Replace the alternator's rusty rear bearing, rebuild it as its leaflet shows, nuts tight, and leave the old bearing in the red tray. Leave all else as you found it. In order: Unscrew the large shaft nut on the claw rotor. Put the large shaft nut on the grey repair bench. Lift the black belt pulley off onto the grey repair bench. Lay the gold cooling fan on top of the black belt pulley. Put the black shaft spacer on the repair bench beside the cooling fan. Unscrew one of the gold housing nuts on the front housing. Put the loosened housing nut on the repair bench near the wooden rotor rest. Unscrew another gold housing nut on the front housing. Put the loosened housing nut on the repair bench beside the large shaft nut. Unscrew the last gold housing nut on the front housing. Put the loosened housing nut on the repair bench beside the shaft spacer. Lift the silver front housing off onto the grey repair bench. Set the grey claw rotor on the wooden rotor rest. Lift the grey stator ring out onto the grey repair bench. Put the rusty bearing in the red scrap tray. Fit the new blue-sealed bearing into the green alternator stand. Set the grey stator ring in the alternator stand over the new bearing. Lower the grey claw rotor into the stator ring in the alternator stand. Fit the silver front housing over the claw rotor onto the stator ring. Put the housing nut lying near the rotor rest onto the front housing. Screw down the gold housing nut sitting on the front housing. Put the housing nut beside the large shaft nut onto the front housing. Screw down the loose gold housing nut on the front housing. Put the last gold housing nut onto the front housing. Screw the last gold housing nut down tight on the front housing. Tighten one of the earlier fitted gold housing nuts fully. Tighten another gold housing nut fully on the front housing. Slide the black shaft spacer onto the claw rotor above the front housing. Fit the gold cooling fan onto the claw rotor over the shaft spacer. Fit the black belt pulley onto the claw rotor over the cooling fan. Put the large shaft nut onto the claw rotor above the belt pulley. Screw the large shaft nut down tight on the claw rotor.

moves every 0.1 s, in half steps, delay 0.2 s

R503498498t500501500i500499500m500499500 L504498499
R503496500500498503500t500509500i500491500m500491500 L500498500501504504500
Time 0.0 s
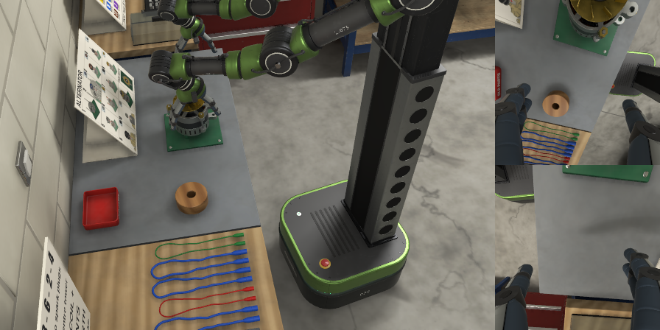C550 R444826665500600500406500467126t500425646i512574647m488574647e509750637 L451804556500600500594500533126t500575645i512426647m488426647e517725534

R501494502498496504500t500512500i500488500m500488500 L493496505503508510500
R501492504497492507500t500511500i500489500m500489500 L483494507504514519500
R499490506496488508500t500510499i500490499m500490499 L473494510506520525500
R499488506495484511500t500511500i500489500m500489500 L462492502507528534500
R496484505493480515500t500511500i500489500m500489500 L455490492507534541500
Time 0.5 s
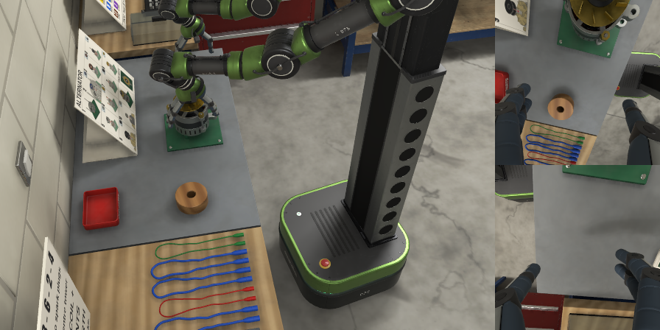C550 R443826665497600498407497463103t500439646i512559647m488559647e511751637 L448803557491600502596508527126t500575645i512426647m488426647e519728535

R495482503493478515500t500512500i500488500m500488500 L457486474505538545500
R497480500493476515500t500511500i500489500m500489500 L466484453501540543500
R498476494495474513500t500511500i500489500m500489500 L482486419498542538500
R501478487495470513500t500511500i500488500m500488500 L497486385493542535500
R499476481495468511500t500512500i500488500m500488500 L514490360488540528500
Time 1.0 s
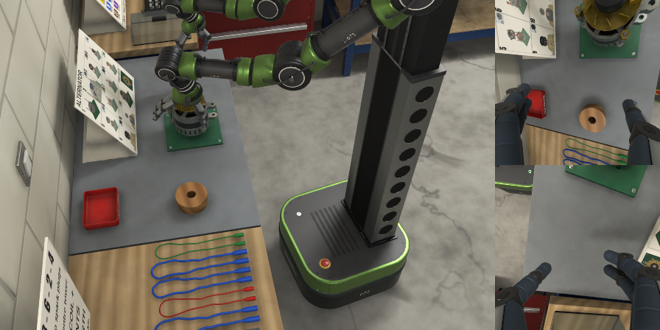C550 R442822666488599492415486449069t500456646i512542647m488542647e516754636 L438801551464593511593536501126t500575645i512426647m488426647e528738531

R497474478495464511500t500512500i500488500m500488500 L528494345486534522500
R495472472496458512500t500505500i500497500m500497500 L543498342484526516500
R495472465496454512500t500507498i500494499m500494499 L555502343484520512500
R494472457498450511500t500505500i500495500m500495500 L566502348483516507500
R495470452500448510500t500507499i500494499m500494499 L574504352485512503500
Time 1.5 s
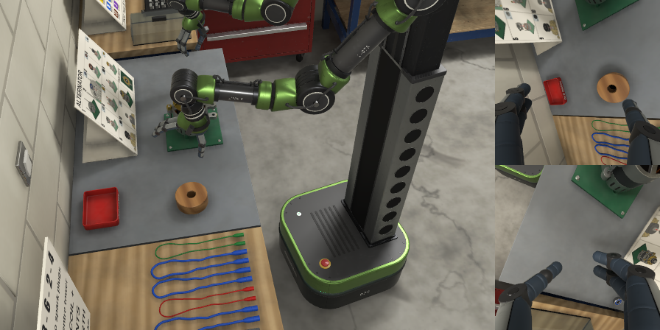C550 R440817661483597485434477428043t500470645i512530647m488530647e522756634 L444800519453587513584549475126t500575645i512426647m488426647e542749519

R495472447501448509500t500514496i500489497m500489497 L582504356486510500500
R495474445502448506500t500503499i500497499m500497499 L590506360486508498500
R497476441502446506500t500497501i500501501m500501501 L596506366485506496500
R499476440503446505500 L603506373487504495500
R500476438503446505500 L612506379487502492500
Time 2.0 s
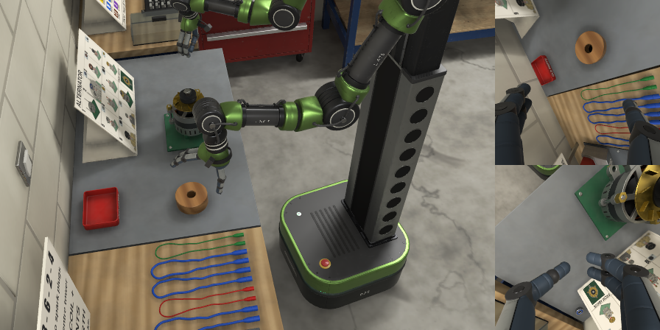C550 R439812649485596479468475409026t500478644i512522645m488522645e527758630 L461801489453588508581546464126t500575645i512426647m488426647e556755512

R499478437505446504500 L620504386489500491500
R499478437505446504500 L626504394489500488500
R501480436507448503500 L630504400489498488500
R505482435507448503500 L636504408490498485500
R505482435510446503500 L641502415490498485500
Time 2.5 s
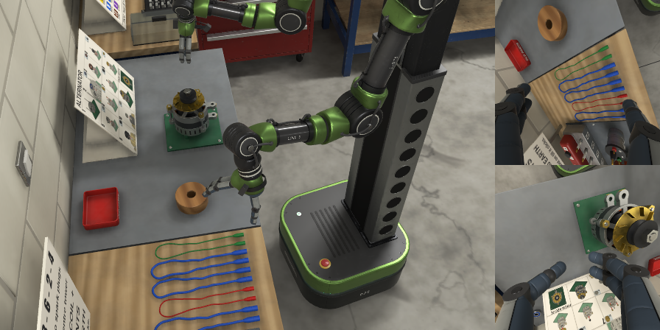C550 R439807636491597478507478403032t500475645i512524647m488524647e530759626 L486802464459591502583538459126t500575645i512426647m488426647e570759510

R505482435510446503500 L645500424491498484500
R507482434510446503500 L651500432493496483500
R507482434511448502500 L654498444494494482500
R508482435511448502500 L658496454496494481500
R508482435511448502500 L659494465498494480500
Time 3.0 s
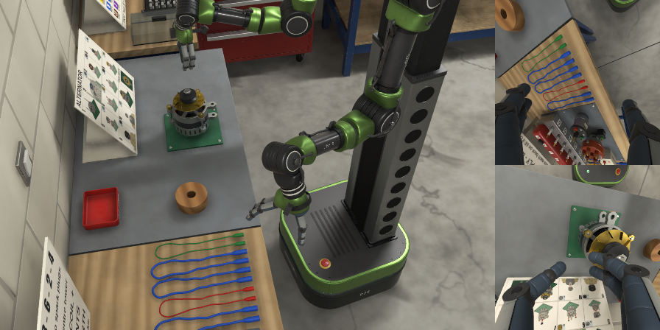C550 R440804622498598483544486411032t500475645i512524647m488524647e534760623 L517803448470595496588526459126t500575645i512426647m488426647e582762513

R509484437511448502500 L662494476499492481500
R512484440512452504500 L663492488501492480500
R512484445512454504500 L664490499502490479500
R511486450512460504500 L657486511504490478500
R509486457510464503500 L650484521507490478500
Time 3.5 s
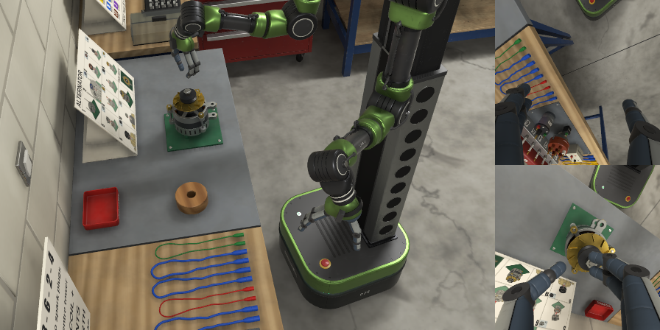C550 R441800609501600492574494433032t500475645i512524647m488524647e537761621 L552801443483598495592514464126t500575645i512426647m488426647e592762522

R506488464508470501500 L631484525506492481500
R506490471506476501500 L607486527507492483500
R505492479506482501500 L583490524505494487500
R504494482504484502500 L565490523505494489500
R504496488 L546494516504496492500
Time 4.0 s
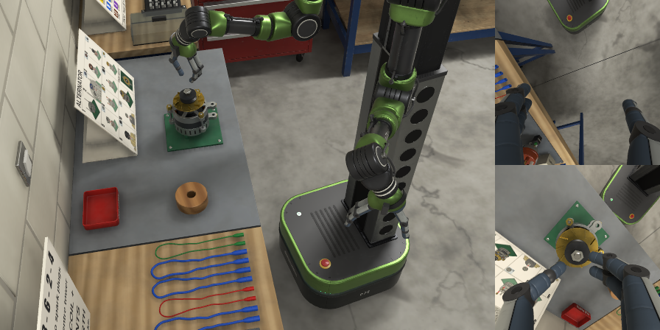C550 R443798601501600499587499450032t500475645i512524647m488524647e538761620 L578798447496600499595503470126t500575645i512426647m488426647e595762531

R504496492501494502500 L527494510
R503498498 L511498505500500497500
hold
hold
hold
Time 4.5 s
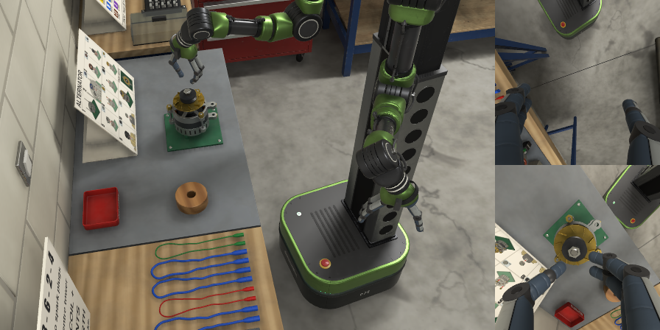C550 R443798599500600500589500454032t500475645i512524647m488524647e538761619 L584798450500600500596500472126t500575645i512426647m488426647e595761534

hold
R504498502 L504498502
hold
R504498502
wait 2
R501500502500504500500
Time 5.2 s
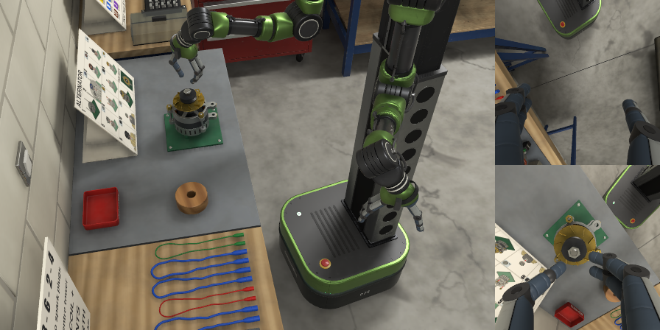C550 R443798600500600500589500454032t500475645i512524647m488524647e539761620 L584798450500600500596500471126t500575645i512426647m488426647e595761534

R501502502500510500500
R500504503500518500500
R500504503499526498500
R498506501499534498500
R498508501499540498500
R498510501499544498500
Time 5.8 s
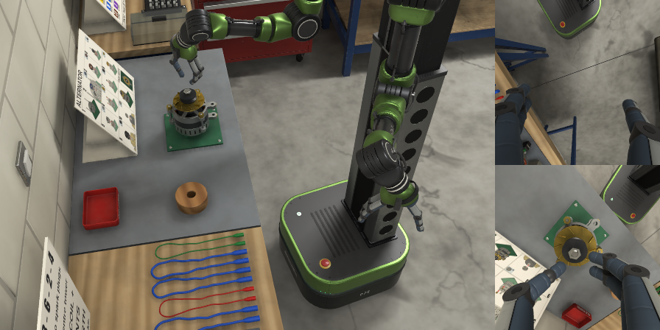C550 R443798600500600500582499442032t500475645i512524647m488524647e537761619 L584798450500600500596500471126t500575645i512426647m488426647e595761534

R498512501499546498500
R498512501499546498500
R500514503500546500500
R498512504500546500500
R498514501499546498500
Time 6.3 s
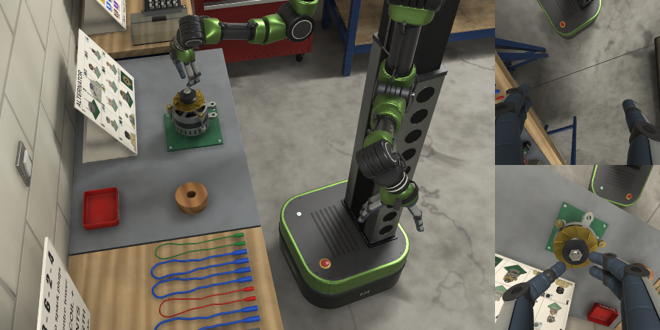C550 R442801600501600498558498419032t500475645i512524647m488524647e532759617 L584798450500600500596500471126t500575645i512426647m488426647e595761534

R498514501499546498500
R498516501499546498500
R500518503499544498500
R500520503497542500500
R500528503498536501500
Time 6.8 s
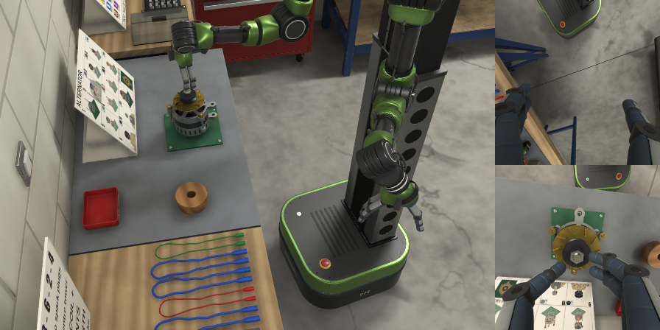C550 R442805600501600497528497404032t500475645i512524647m488524647e526758615 L584798450500600500596500471126t500575645i512426647m488426647e595761534

R500534503500528500500
R500536503500516500500
R501530502
R503520500
R503510500
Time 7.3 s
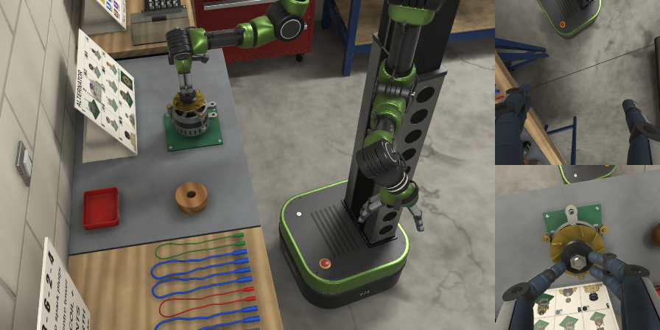C550 R441812600501600497509497400032t500475645i512524647m488524647e524757614 L584798450500600500596500471126t500575645i512426647m488426647e595761534

hold
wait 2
R501498502t500504500i500495500m500495500
hold
Rt500504500i500495500m500495500
R501498502500502500500t500504500i500495500m500495500
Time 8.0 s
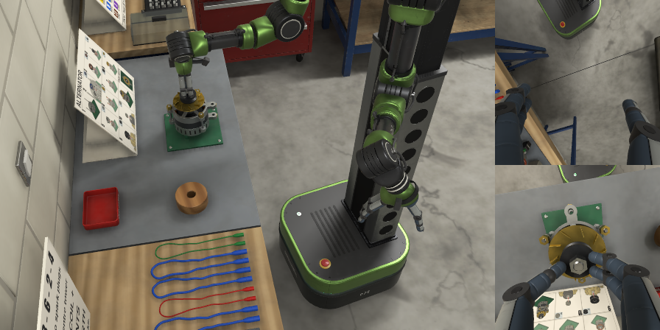C550 R441813600501600496509496401029t500477645i512522647m488522647e524757614 L584798450500600500596500471126t500575645i512426647m488426647e595761534

Rt500504500i500495500m500495500
R502500503500496500500t500504500i500495500m500499500
R502500503500476500500t500499500i500499499m500499499
R501500502500454500500t500515494i500487495m500486495
R501500502498438501500t500530483i500475488m500474488
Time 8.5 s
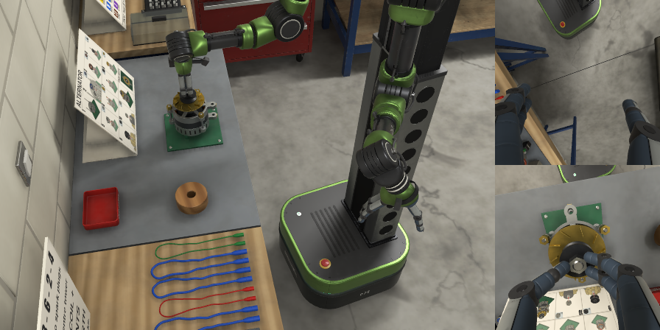C550 R441813600501600497510496401020t500481645i512517647m488518647e524757614 L584798450500600500596500471126t500575645i512426647m488426647e595761534

R500498503498432501500t500539473i500467482m500466482
R500498503500430500500i500471484
R500504500500432500500t500532478i500472484
R498504501501452502500
R500504500501472502500
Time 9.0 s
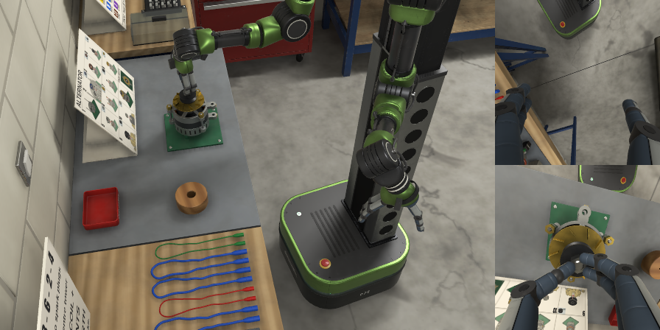C550 R441812600503600496552496415007t500488642i512511645m488514645e531759617 L585798450500600500596500471126t500575645i512426647m488426647e595761534

hold
R500504500500496500500
hold
hold
Rt500529481i500475486m500473486
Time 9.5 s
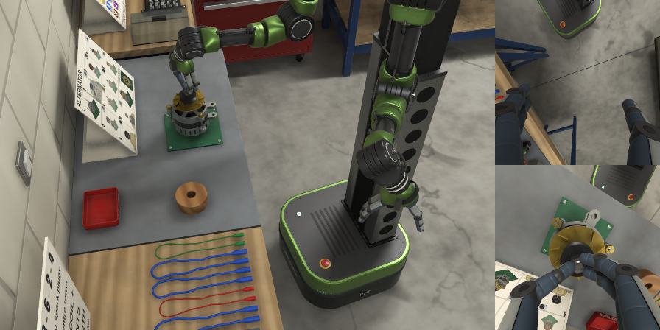C550 R441812600503600497566496425007t500488642i512511645m488514645e532760617 L584798450500600500596500471126t500575645i512426647m488426647e595761534

Rt500514493i500489494m500486494
Rt500495502i500506501m500503501
R500504500500502500500t500487504i500512502m500509502
R500506500500518500500t500485504i500514502m500511502
R503506500500532500500t500493503i500500501m500504501
R501502502500528500500t500498500i500497500m500501500
R502500503500516500500
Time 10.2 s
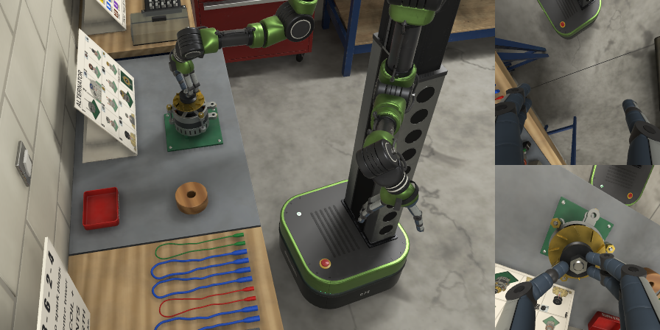C550 R441813600503600497559496420029t500476646i512522646m488522647e531759617 L584798450500600500596500471126t500575645i512426647m488426647e595761534

R502498503500508500500t500501500i500501500
Rt500517494i500488496m500487496
Rt500532484i500476489m500475489
R500498500500496500500t500538475i500468483m500467484
R500498500500476500500t500534478i500472485m500468484
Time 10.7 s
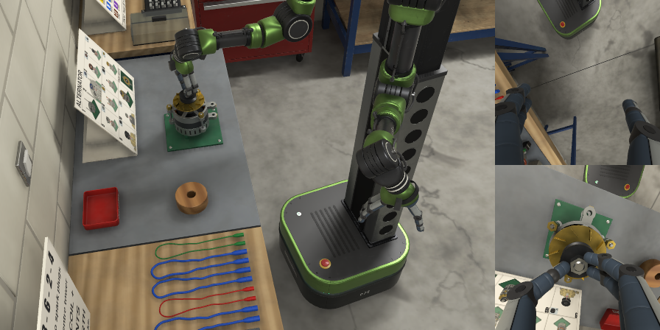C550 R441813600502600497553496415015t500484643i512514645m488518646e530759616 L584798450500600500596500471126t500575645i512426647m488426647e595761534

R500502500500454500500t500529481i500473485
R500504500500438500500
R500504500501430502500
R500504500501428502500
R500504500500430503500
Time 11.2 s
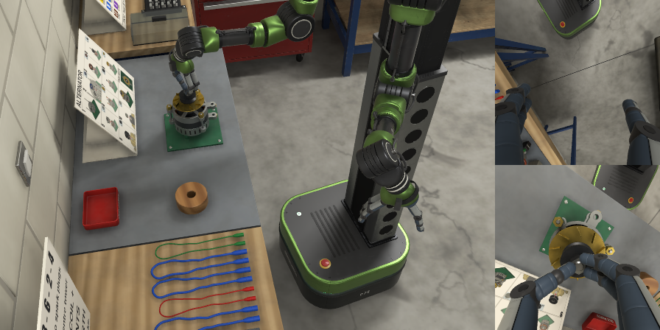C550 R441813600504600497576496435007t500489640i512511644m488515644e534760618 L584798450500600500596500471126t500575645i512426647m488426647e595761534

R500504500498450501500
hold
hold
hold
hold
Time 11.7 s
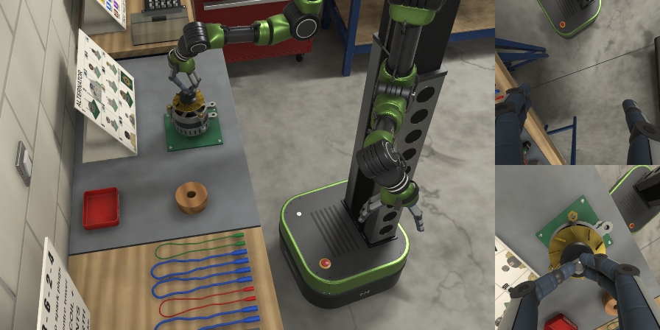C550 R441813600504600498592496462007t500489640i512511644m488515644e537761620 L584798450500600500596500471126t500575645i512426647m488426647e595761534

R502504499500476500500t500528482i500475486m500473487
R500504497500452500500t500523487i500479490m500477490
R500504497500436500500t500519491i500483492m500481493
R500504497500434503500t500516493i500486494m500484494
R500504497500452503500t500510496i500492496m500490496
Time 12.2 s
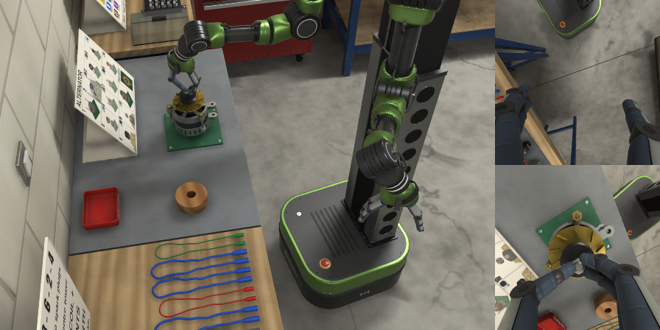C550 R441812600505600499598495482007t500489641i512511644m488515644e538761620 L584798450500600500596500471126t500575645i512426647m488426647e595761534

R502506499500482500500t500497502i500503500m500499500
R503506500500536500500t500488504i500511502m500507502
R504506499499586498500t500486504i500512502m500509502
R506506501500622500500t500484504i500512502m500509502
R502502503501638502500t500489503i500506501m500505501
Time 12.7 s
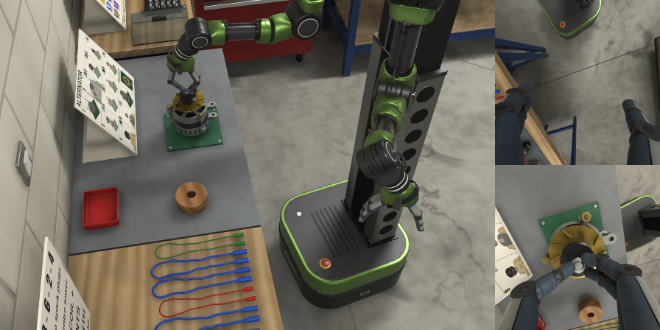C550 R441813600505600499598495482021t500481644i512519646m488520646e538761620 L585798450500600500596500472126t500575645i512426647m488426647e595761534

R501498504501642502500t500497501i500501500m500501500
R502498503501642502500t500502500i500499500
R501498502503642500500m500499500
R501496502503634500500t500505499i500496500m500496500
R502496503503594500500t500501499i500495500m500495500
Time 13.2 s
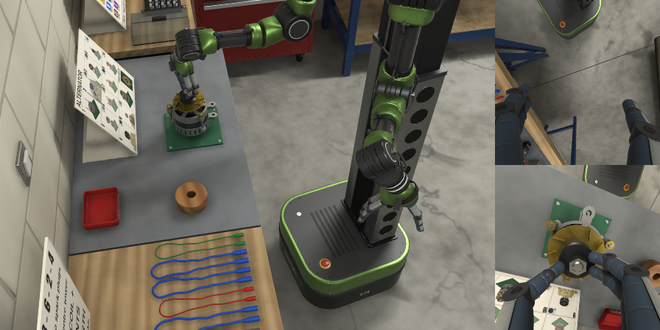C550 R441813600502600495536495407033t500474646i512524646m488524646e528758615 L584798450500600500596500471126t500575645i512426647m488426647e595761534

R502498503502550499500i500495500
Rt500499500i500495500m500495500
R502498503500506500500i500495500m500495500
Rt500499500i500495500
R501498502500492500500t500500501i500499500m500499500
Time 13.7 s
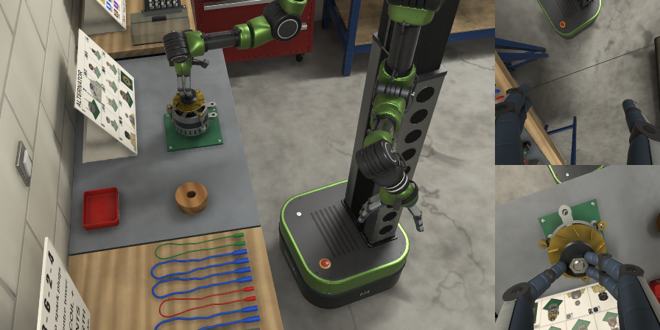C550 R441813600500600496494496400025t500475645i512518647m488517647e522756613 L584798450500600500596500471126t500575645i512426647m488426647e595761534

R500500500499454498500t500504499i500496499m500497499
R498500501499408498500t500510497i500492497m500493497
R500500503500376500500t500515494i500488495m500489495
R501498502501362502500t500512495i500488495m500490496
R501498502500360503500t500511496i500486495m500490497
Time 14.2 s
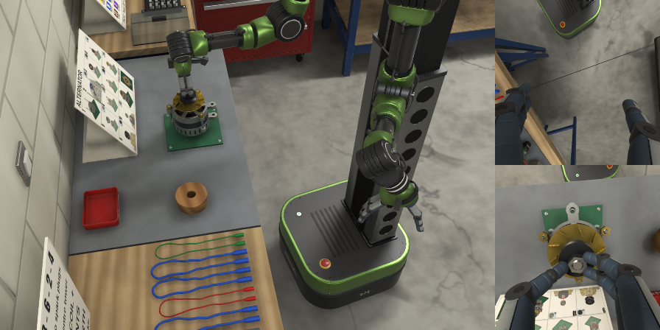C550 R441813600503600496535495406016t500481643i512516647m488513645e527758615 L584798449500600500596500471126t500575645i512426647m488426647e595761534

R501498502500358503500
R500498503500358503500
R500498503500366503500t500508498i500490497m500494498
R498498504500404503500t500503499i500497499m500498499
R498498504498456504500t500499500i500501500m500501500
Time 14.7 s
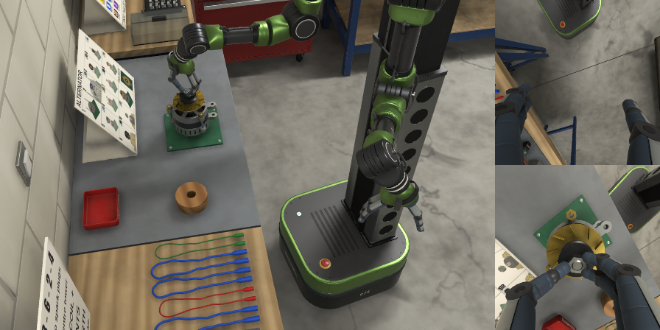C550 R441813599506600500598494481015t500481643i512515646m488512645e538761620 L584798450500600500596500472126t500575645i512426647m488426647e595761534

R501498504500528503500t500498500i500502500m500502500
R501498504498584501500t500497500i500502500m500503500
R502498503500622500500
R502498503501636502500
R501498502501642502500m500500499
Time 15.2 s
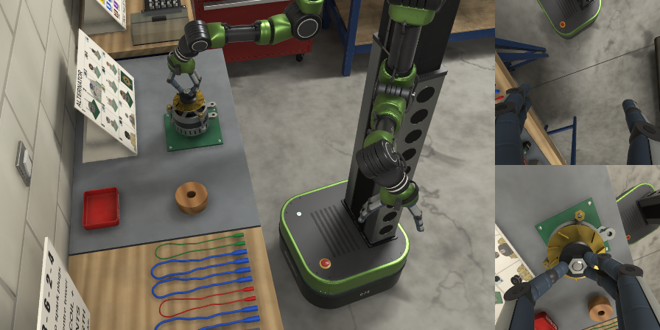C550 R441813600505600498593495463022t500478644i512518647m488516646e537761620 L584798450500600500596500471126t500575645i512426647m488426647e595761534

R501498502501642502500t500502500m500499499
R501498502503642500500t500503500m500498499
R502498503503634500500t500500502i500495500m500502501
R501498504503596500500t500496502i500494500
Rm500503501
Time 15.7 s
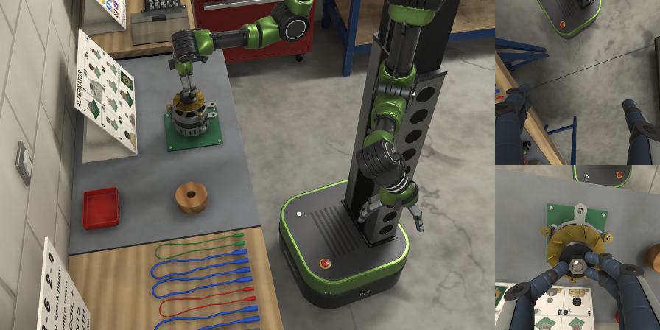C550 R441813600500600495517495401022t500479644i512518647m488517645e525757614 L584798450500600500596500471126t500575645i512426647m488426647e595761534

R502498503502518499500t500500501i500498499m500501500
R502498503500506500500t500508498i500494498m500496499
Rt500514495i500490495m500490497
R500498503499492498500t500516494i500487495m500488496
R500498503499452498500t500511495i500488495
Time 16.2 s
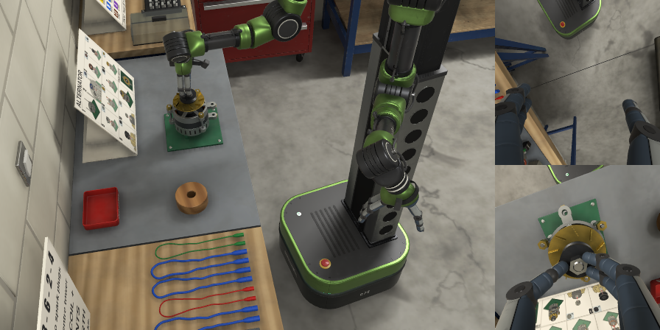C550 R441813600500600496493496400017t500482644i512515647m488518646e522756613 L585798450500600500596500472126t500575645i512426647m488426647e595761534

R498498501500408500500t500512496i500488495m500488496
R498498501498376501500
R498498501500362503500
R498498501500360503500
R499498498501358502500t500510497i500490497m500490497
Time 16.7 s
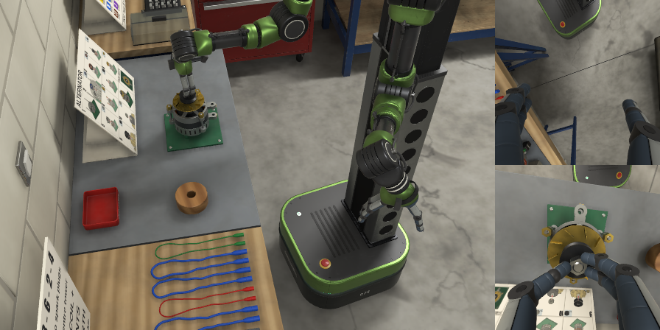C550 R441813600503600496553495415015t500483644i512513646m488517646e530759616 L584798450500600500596500471126t500575645i512426647m488426647e595761534

R499498498501358502500t500512495i500489496m500489496
R499498498500366503500t500509497i500492497m500492497
R499498498500406503500t500503499i500497499m500497499
Rt500499500i500501500m500501500
Rt500498500i500502500m500502500
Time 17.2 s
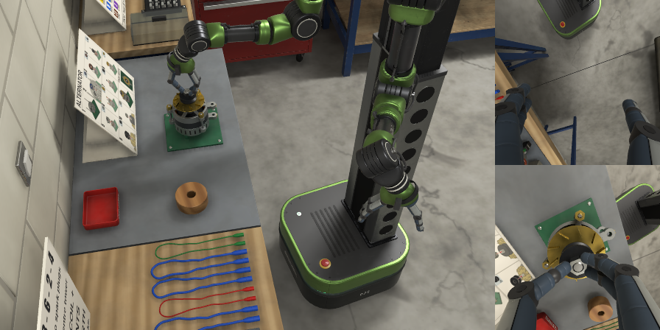C550 R441813600505600500600495495016t500482644i512513646m488517646e539761621 L584798450500600500596500471126t500575645i512426647m488426647e595761534

Rt500497500i500503500m500503500
Rt500497500m500503500
Rt500498500i500502499
Rt500501500m500501500
Rt500501500
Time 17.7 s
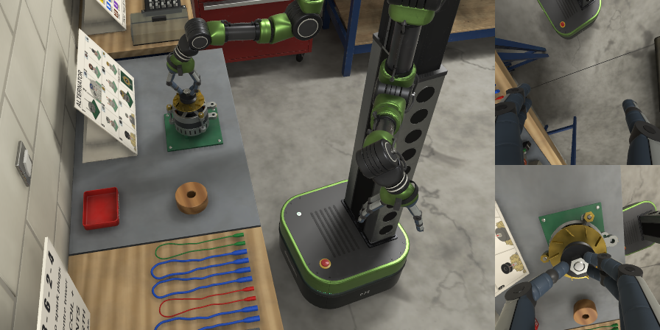C550 R440813599504600500600496503024t500478644i512518646m488521646e539761621 L584798450500600500596500471126t500575645i512426647m488426647e595761534

R504498502500524500500
R504500502500568500500
R504500502500610500500
R502498503501632502500
R500498503501640502500
R501498502501642502500
